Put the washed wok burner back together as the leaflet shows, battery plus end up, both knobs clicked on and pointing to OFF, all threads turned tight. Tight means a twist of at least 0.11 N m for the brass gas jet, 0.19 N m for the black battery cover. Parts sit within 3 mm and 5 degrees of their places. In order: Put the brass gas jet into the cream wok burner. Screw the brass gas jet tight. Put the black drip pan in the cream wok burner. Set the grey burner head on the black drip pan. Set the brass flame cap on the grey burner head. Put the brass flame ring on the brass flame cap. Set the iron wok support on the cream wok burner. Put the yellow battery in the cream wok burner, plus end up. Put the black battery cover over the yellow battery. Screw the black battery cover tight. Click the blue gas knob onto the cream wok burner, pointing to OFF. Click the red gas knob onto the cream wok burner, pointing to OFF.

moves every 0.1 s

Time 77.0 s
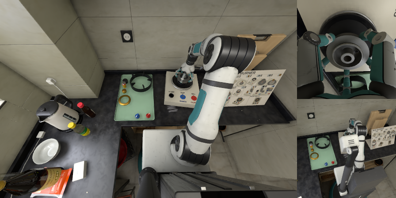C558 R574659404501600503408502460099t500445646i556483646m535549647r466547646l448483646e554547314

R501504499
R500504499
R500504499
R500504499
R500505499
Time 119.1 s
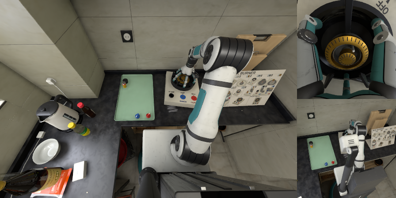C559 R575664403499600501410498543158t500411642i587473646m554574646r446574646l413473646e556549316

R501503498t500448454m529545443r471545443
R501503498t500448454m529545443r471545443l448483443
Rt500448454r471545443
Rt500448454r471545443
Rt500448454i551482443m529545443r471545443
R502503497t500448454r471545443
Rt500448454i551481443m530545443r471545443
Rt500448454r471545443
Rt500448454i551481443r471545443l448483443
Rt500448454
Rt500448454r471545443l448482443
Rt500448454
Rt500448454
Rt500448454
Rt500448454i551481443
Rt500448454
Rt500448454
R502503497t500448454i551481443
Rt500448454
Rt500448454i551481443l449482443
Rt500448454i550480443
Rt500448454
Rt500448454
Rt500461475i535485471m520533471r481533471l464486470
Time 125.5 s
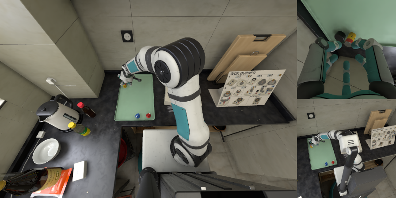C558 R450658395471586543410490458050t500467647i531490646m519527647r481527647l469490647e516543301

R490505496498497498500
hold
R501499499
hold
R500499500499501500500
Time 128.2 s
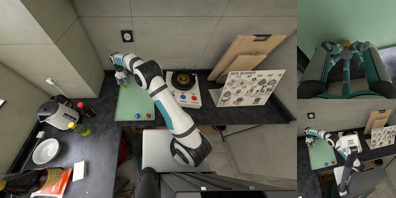C558 R441675403500600500407500464031t500477647i523492647m514519648r486519647l478493647e497576325

Rt500505498i495502498m496495497r503496498l505501498
Rt500510495i489504494m492489493r507491493l512503493
Rt500515493i482506489m488484489r511486489l518506489
Rm488483489r511485490l518506489
R501493499t500514493i482505490
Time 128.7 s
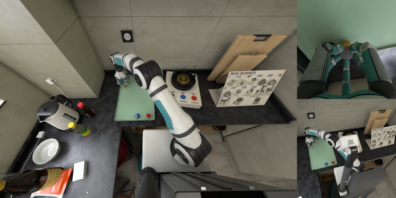C558 R441675403500600500407500464028t500478647i521493647m513518647r487517646l480494647e497576325

R501486499
R509477504504502503500
R521471511509504507500
R535466513514506509500
R544465511516507510500
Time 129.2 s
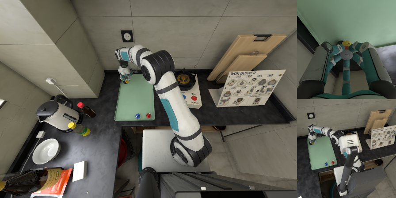C558 R451661408490598515405495470028t500478647i521493647m513518647r487517646l480494647e506562320

R549465505517508510500
R553466499517508510500
R556468493517508509500
R557470487516509507500
R557474480514509506500
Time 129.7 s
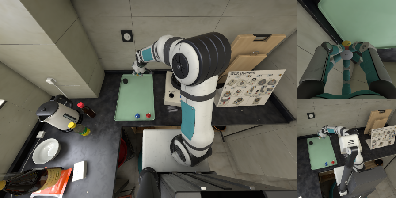C558 R479644406479586547403486482028t500478647i521493647m513518647r487517646l480494646e526539299

R556477475512508505500
R556480472509508503500
R555483470506509502500
R555488469501509500500
R555492468495510499500
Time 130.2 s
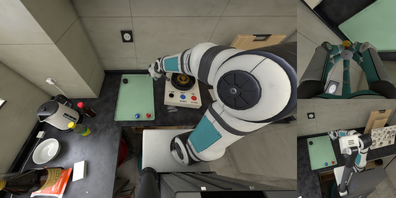C558 R509635391484579559401483496028t500478647i521493647m513518647r487517646l480494646e540530274

R555496467487511497500
R555500467478511496500
R553506467472511496500
R549514467469512496500
R543523469469511497500m489483489r511486491l518504490
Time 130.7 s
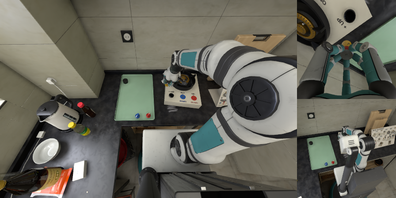C558 R534639374497596527402491520028t500478647i521493647m513518647r487518646l480494646e542529268

R536530474473509498500
R524531482481507499500
R511528491
R503520497
R500509499
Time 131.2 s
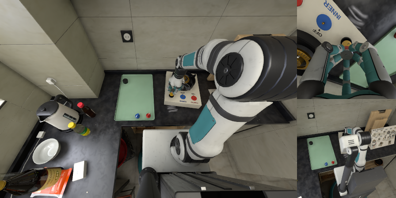C558 R545654365499600500405499531028t500478647i521493647m513518647r487517646l480494646e543531282

R500501499
hold
hold
R501500500499500500500
R501501501498500500500
R501502501
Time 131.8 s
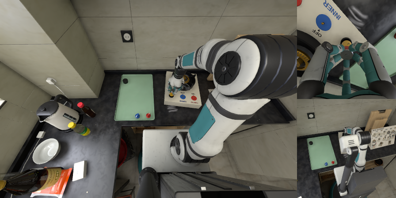C558 R545654365500600499405500531028t500478647i521493647m513518647r487517646l480494646e543531284

R501504500
R501505499
R501505499
R501504499
R501504499
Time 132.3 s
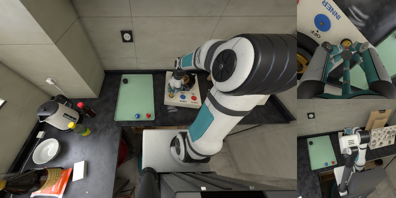C558 R545657365500600498405500530028t500478647i521493647m513518647r487517646l480494646e543532286

R501505499
R500505499
R500505499
R501504499
R501504499
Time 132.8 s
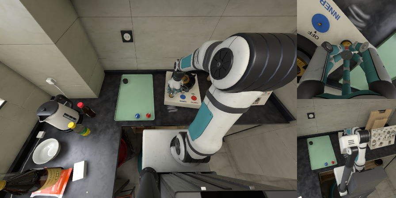C558 R545660365500600498405500530028t500478647i521493647m513518647r487517646l480494646e543533288

R501505499
R501505499
R501504499
R500504499
R500505499
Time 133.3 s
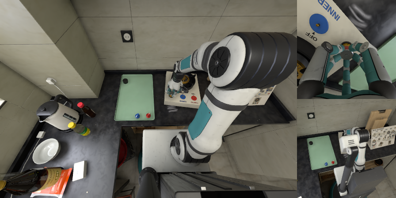C558 R545664365500600498405500531028t500478647i521493647m513518647r487517646l480494646e543533290

R501505499
R501504499
R501504499
R501504499
R501505499
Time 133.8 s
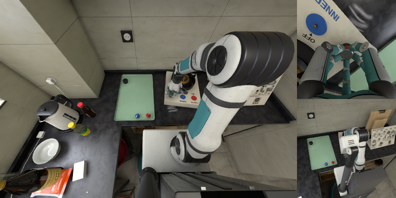C558 R545667365500600498405500530028t500478647i521493647m513518647r487517646l480494646e544534292

R500505499i482506489r511487491
R500503499
hold
hold
R501499499t500510495i487504493m492488493r508491494l512503494
R501498499t500503499i496501499m498496499r502497499l504501499
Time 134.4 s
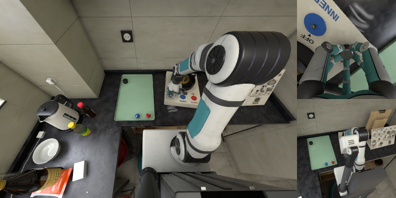C558 R545668365500600499405500531028t500478647i522493646m513518647r487518646l480493646e543534293

Rt500499500i501500500m500501500r499500500l500499500
R500496499l500499500
R500491499t500499499i500500499m500500499r500500499l500500499
R500485500501499500500i500500499m500500499r500501499l500500499
R494481504504493500500t500497499i503499499m502502499r499503499l497499499
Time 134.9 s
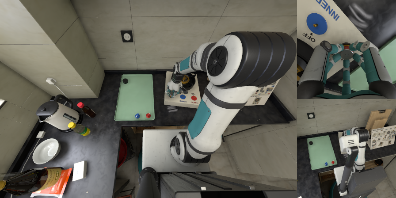C558 R545665365500600499405500530032t500476647i524492647m515520647r486519646l478493647e543533290

R485478509509486500500t500493500i507498500m504506500r496506500l493498500
R473477516515480499500t500491500i510497500m506508500r494508500l490497500
R462476522520477499500t500490500i510496500m506509500r493509500l489497500
R454476524522477500500t500490500i510496500m506509500r493509501l489496500
R451476524523478501500i506498500m504506500
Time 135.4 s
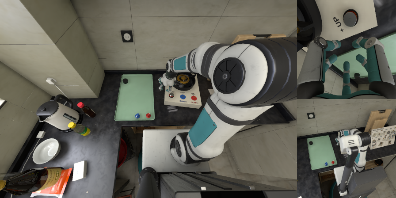C558 R528652376497596527400499494057t500463646i535488646m521530647r479529646l466489646e541530279

R449478523521479501500
R447481523518479500500
R445487523515480499500
R444494524512480499500
R444502524509480498500
